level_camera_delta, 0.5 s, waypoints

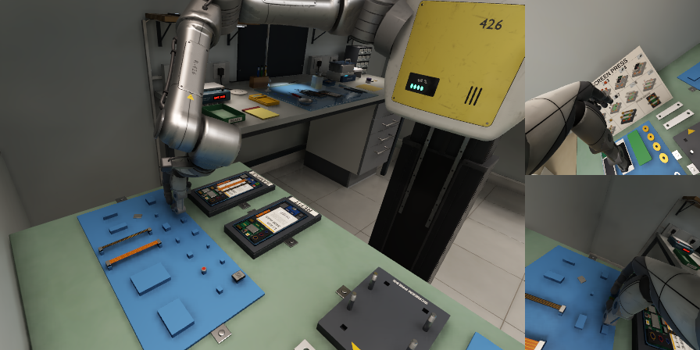R -176 409 543, -18 98 -8, -57 -3 82, 5, tips 17 36 122, 18 66 124, 7 47 80, -11 44 71. L 254 117 105, 0 100 0, 76 0 66, 104, tips 9 10 133, 25 -112 135, 7 -113 135, -11 -113 131. Base. Camera 1229, 4 50 87, 100 -7 0

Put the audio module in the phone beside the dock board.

R500500500500500500495t501508501i502490500m500500500r500500500 L500500500 B500500500
